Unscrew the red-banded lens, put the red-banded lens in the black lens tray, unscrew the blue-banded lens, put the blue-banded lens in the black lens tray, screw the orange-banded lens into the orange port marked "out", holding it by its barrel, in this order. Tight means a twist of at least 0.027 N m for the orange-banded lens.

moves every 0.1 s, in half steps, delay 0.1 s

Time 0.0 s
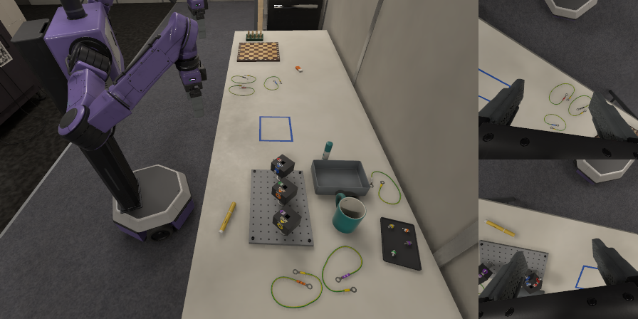C547 R462613414500600500466500594094e401596370 L455600528500600500466500594094e381532565

hold
B500500498
B500500493
B500500484
B500500476
R499500498 B500500469
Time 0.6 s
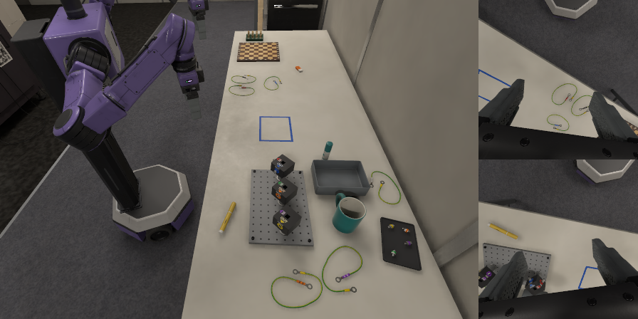C547 R460613411500600500469500595094e399596369 L456600525500600500469500595094e382532564

B500500462
R499500498 L500500498 B500500454
B500500448
B500500442
L499500498 B500500437
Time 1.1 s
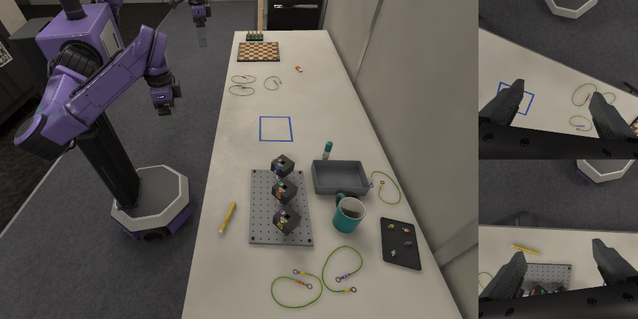C547 R445613392500600500485500599094e380596362 L460600506500600500485500599094e393532557

R498500500 B500500432
B500500427
B500500423
R498498500 L498498500 B500500420
B500500418
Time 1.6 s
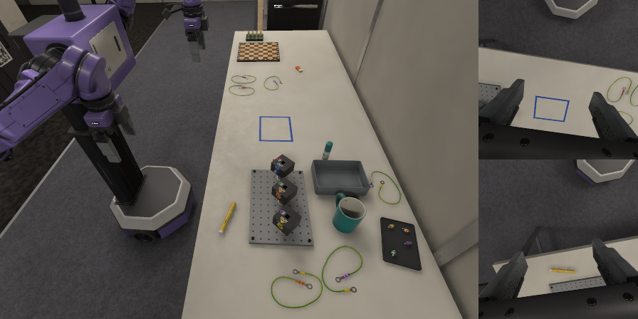C547 R415613368500600500511500599094e345596356 L459600474500600500511500599094e408532542

B500500416
B500500415
B500500414
B500500415
B500500416
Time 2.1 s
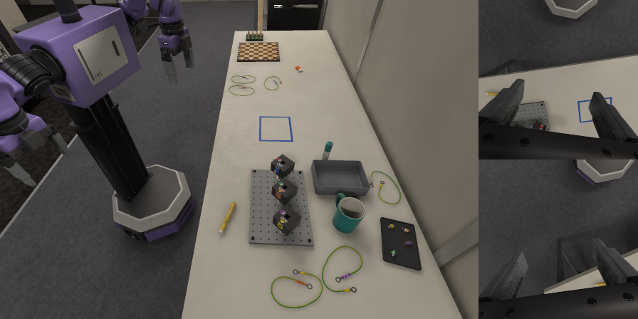C547 R374613351500600500541500591094e304596362 L448600438500600500541500591094e420532519

R500500502 B500500417
B500500420
B500500423
B500500427
B500500432
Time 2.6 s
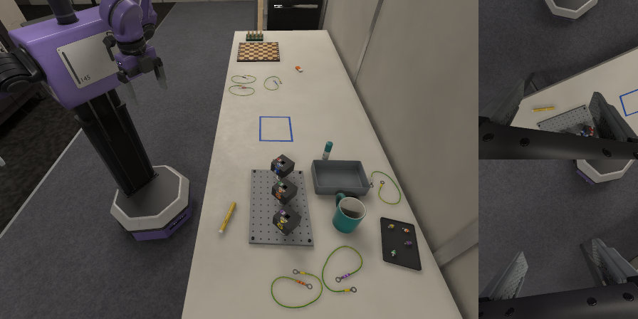C547 R331613348500600500566500575094e267596379 L428600409500600500566500575094e425532494

B500500438
B500500443
B500500448
R502498500 L502500500 B500500455
B500500463
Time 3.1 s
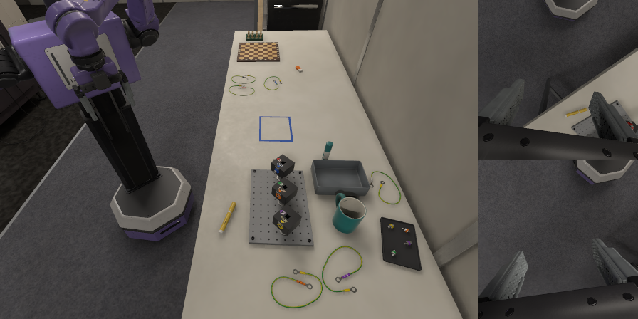C547 R301613354500600500581500559094e243596398 L408600392500600500581500559094e424532475

L504500501 B500500470
R504500501 B500500477
B500500485
R504500499 L501500502 B500500493
B503500499
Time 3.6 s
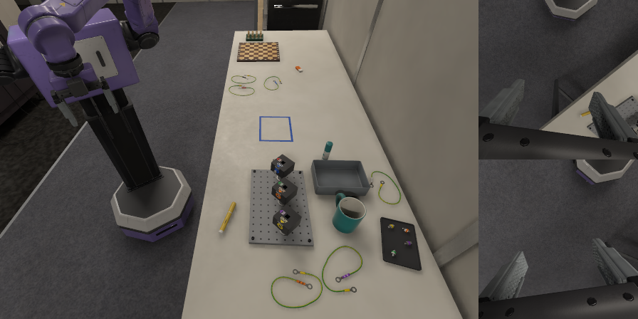C547 R289613358500600500586500551094e234596409 L399600387500600500586500551094e422532467

B509500505
B516500511
L505502495 B524500516
B533501520
B540501524
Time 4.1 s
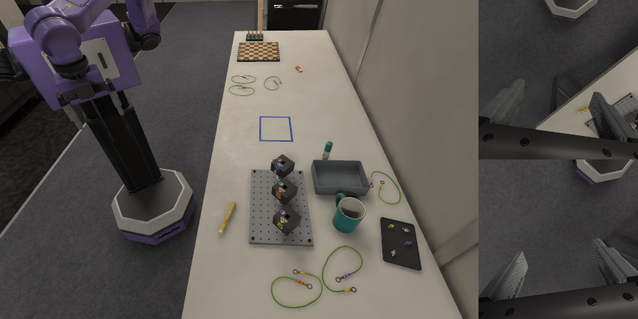C547 R297612350500600500584500554094e240596401 L406599382500600500584500554094e425532463

B546501527
L504502499 B552501530
R502500499 B558502535
B563502538
R507500498 B567502539
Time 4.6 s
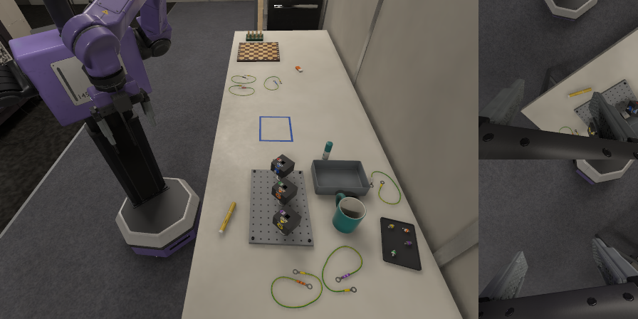C547 R329613323500600500577500563094e264596369 L434599368500600500577500563094e442532451

B570503540
B571503543
B572503542
B573503542
B573503542
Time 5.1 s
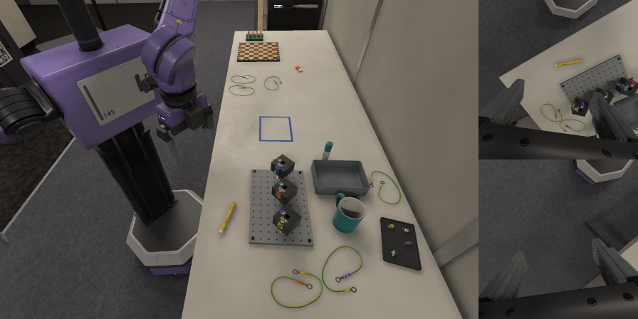C547 R377613292500600500567500575094e305595329 L474600353500600500567500574094e468532437

B571503541
B568503540
B565503538
B560502534
R497498503 B555502531
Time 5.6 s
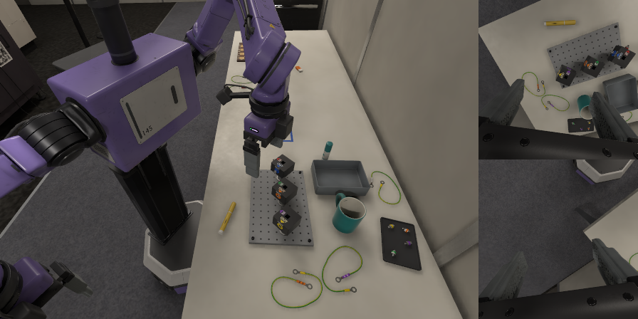C547 R428613270500600500555500584094e352595294 L515600344500600500555500584094e497532427

B550502529
B544502526
B537501520
B529501515
R493498502 B521501511
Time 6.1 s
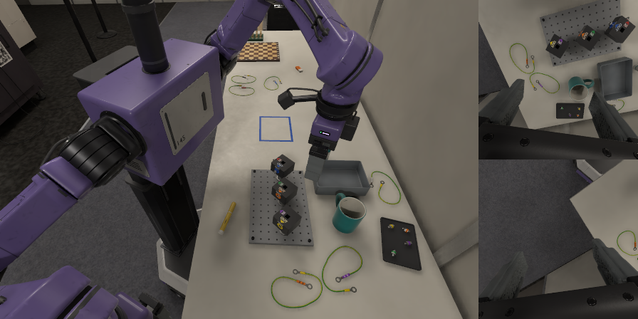C547 R463613259500600500546500589094e387596275 L542600342500600500546500589094e517532422

B513501508
L494498500
hold
L496498501
hold
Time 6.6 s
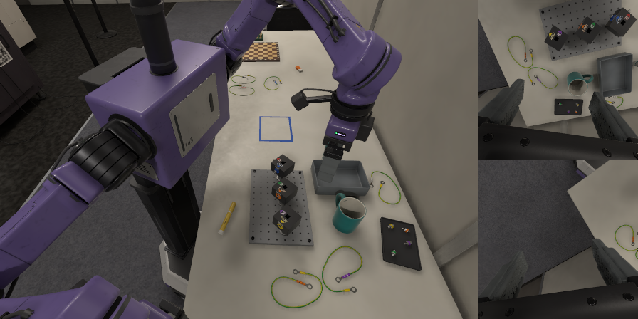C547 R468613258500600500545500589094e394596272 L546600341500600500545500589094e522532421

hold
hold
hold
hold
hold
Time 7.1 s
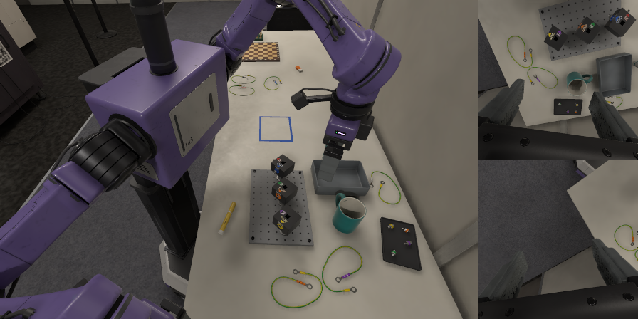C547 R469613258500600500545500590094e395596272 L546600342500600500545500589094e522532421

R506498516502510499460 L496506509496504499460 B500500500
R515496537507522496460 L491514518490508499460
R530496569521538489460 L483524533476518498460
R541498599535552484467 L477530544459528498463
R547508617550560484500 L471536548447534499500
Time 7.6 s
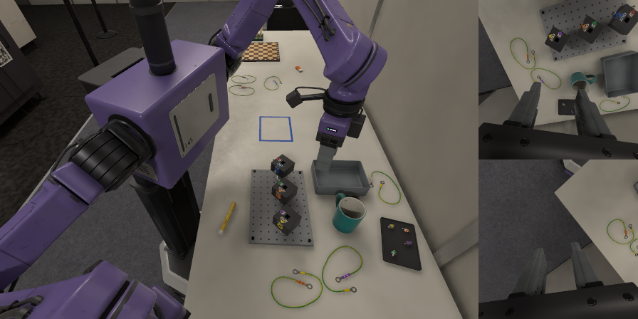C547 R472613265504600507557492582023e395595271 L544603345500600491551507586035e522530427

R549518624559564488500 L469538548438536501500
R547532621565564496500 L468542545435534504500e556554661
R546540619569562503500 L466544543432530507500e560584660
R543548614571560512500 L462544544433528514500
R541550614574558519500 L461544546433526518500
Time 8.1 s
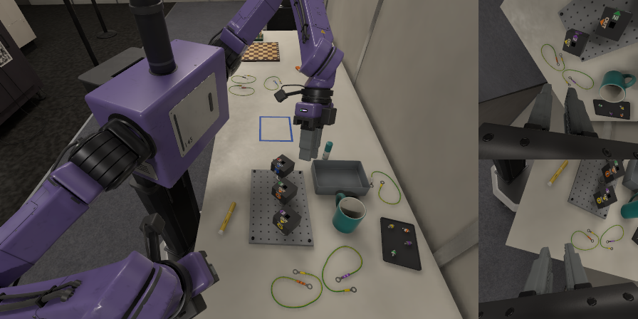C547 R482618291520588543586463536021e393599273 L538612355491585447569543558021e532537460

R538554611573556529500 L461544546434524524500
R538554609574554535500e499514504 L463544546437522527500
R537556606574554543500e502504499 L467544547443518529500
R535558604572552549500e513492491 L471542550449516530500
R534558603571550555500 L472542553455512532500
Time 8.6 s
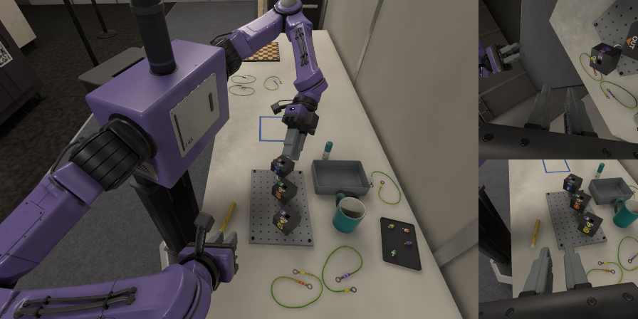C547 R491630315526561575596482480021e392602274 L529621365467548419564575518021e540573489

R534556602567548560500 L472544555456510534500
R535552598567548562500 L470550561457506539500
R536552594562546563500 L468558568460500543500
R536550587558546562500 L468564578465486547500
R533552583553542561500 L468570587471472548500
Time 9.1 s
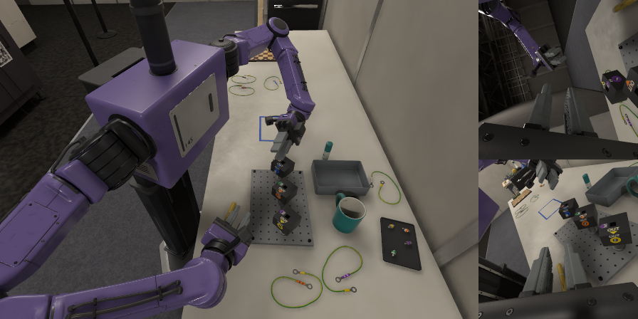C547 R498641337534532588579542455021e403592268 L523632379455509411540591489021e531593502

R531552580551542560500 L471572588481456543500
R531550582551540558500 L476572585490444532500
R531548582552540556500 L481566576499436520500
R531548580552540555500 L485562568504432509500
R531548580553538551500 L490558564509432498500
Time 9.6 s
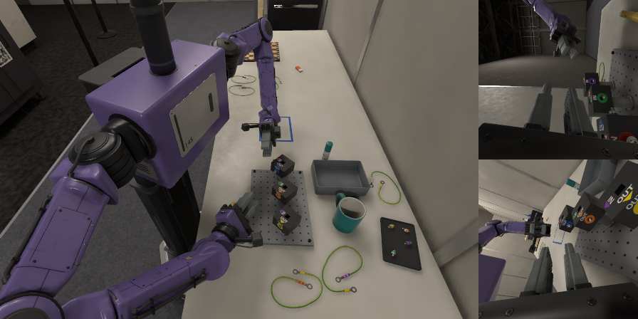C547 R506652356549516586537585463021e426593263 L517648397492490401520597489021e516595511

R531548580552538546500 L493554560511432490500
R534548585553538544500 L496550555514436485500
R537552590552538540500 L497548551517440484500
R548550597545534532500 L500548548519444480500
R554546596537528524500 L507546539520446478500e584570437
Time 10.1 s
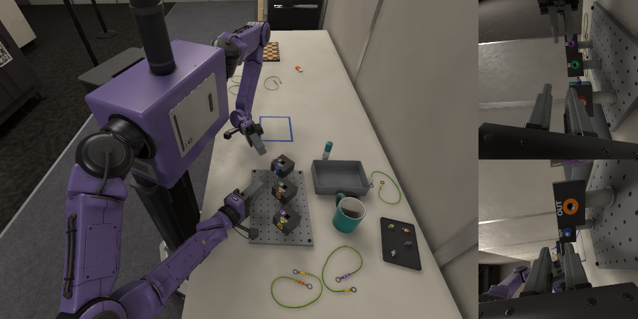C547 R513662375567503574499600496021e435619269 L516659410539497408528596509021e515596511

R547530574523520514500 L522544518518450478500
R532516543 L536538495518456480500
R516506517 L534524482512470486500
L524510479
L512500485
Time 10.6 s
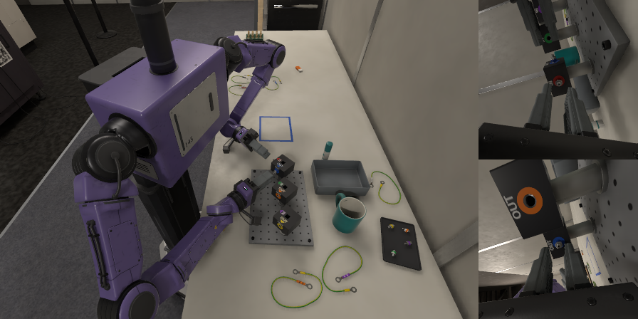C547 R521667387575500566491599510021e441637282 L521667412566501425535588531021e529611499

R500500502
hold
hold
hold
hold
hold
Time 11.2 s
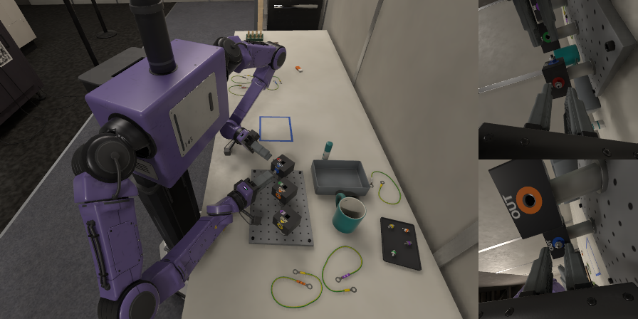C547 R521667387575500566491599510021e441637282 L522667411566500425535588531021e530612497

L514500487
L525502475
L531502467
L526502470
L520500478
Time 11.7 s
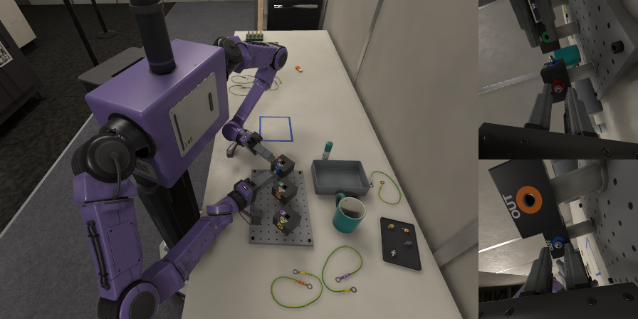C547 R521667387575500566491599510021e441637282 L525667407566500425535588531021e531613496

L512500485
L506500491
L503500497
hold
hold
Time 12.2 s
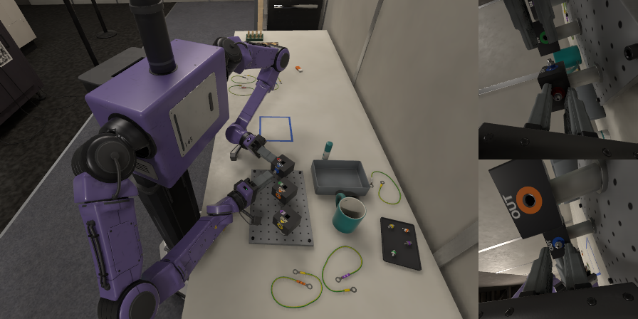C547 R521667387575500566491599510021e441637282 L528667404566500425535588531021e533613494

hold
L500500500500500498487
hold
hold
hold
L500500500482500520500
